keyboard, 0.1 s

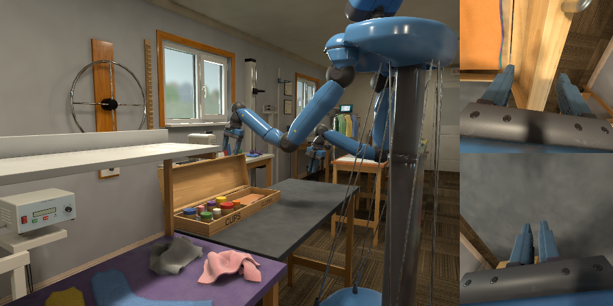R 458 293 1685, -15 98 16, 66 22 -72, 13. L 1 171 1595, -20 97 13, -80 -24 55, 66. Base. Camera 441, 0 12 99, 100 1 0

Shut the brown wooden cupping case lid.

R> d8 w6 e1 L> a5 f1 w5 k1 l1
